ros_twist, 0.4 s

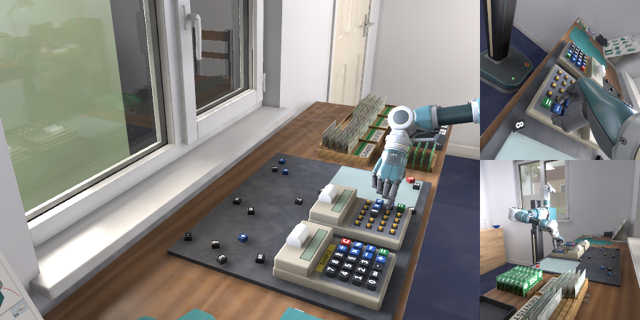R 352 -402 816, 1 0 -100, 1 100 0, 13, tips 15 27 124, 15 65 125, 7 45 63, -10 43 56, -22 42 51. Base. Camera 224 684 1413, 43 -80 -42, -88 -47 -1

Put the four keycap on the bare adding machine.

twist: {linear: {x: 0.000, y: -0.001, z: 0.014}, angular: {x: 0.00, y: 0.00, z: 0.00}}
gripper: {position: 0.017}
thumb: {thumb_x: 0.000, thumb_y: -0.006, thumb_z: 0.002}
index: {index_x: 0.000, index_y: 0.004, index_z: 0.000}
middle: {middle_x: -0.001, middle_y: -0.002, middle_z: 0.022}
ring: {ring_x: 0.000, ring_y: -0.004, ring_z: 0.016}
little: {little_x: 0.002, little_y: -0.003, little_z: 0.013}
cmd_vel: {linear: {x: 0.000, y: 0.000}, angular: {z: 0.000}}
